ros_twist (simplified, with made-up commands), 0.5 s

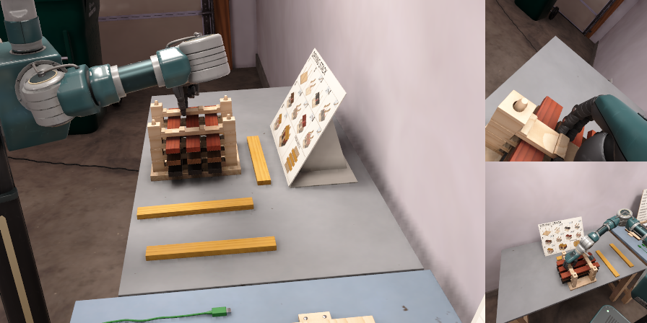R 474 150 143, 2 2 -100, 39 92 3, 27, tips 14 27 124, 23 68 125, 8 69 125, -10 43 56, -22 41 51. Base. Camera -92 -1406 796, 39 80 -46, 89 -46 -5

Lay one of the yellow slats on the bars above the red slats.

twist: {linear: {x: -0.025, y: -0.064, z: 0.109}, angular: {x: 0.00, y: 0.00, z: 0.00}}
gripper: {position: 0.048}
thumb: {thumb_x: 0.002, thumb_y: -0.023, thumb_z: 0.000}
index: {index_x: 0.003, index_y: 0.016, index_z: 0.000}
middle: {middle_x: -0.002, middle_y: 0.018, middle_z: 0.000}
ring: {ring_x: 0.000, ring_y: -0.008, ring_z: 0.013}
little: {little_x: -0.001, little_y: -0.003, little_z: 0.009}
cmd_vel: {linear: {x: 0.000, y: 0.000}, angular: {z: 0.000}}
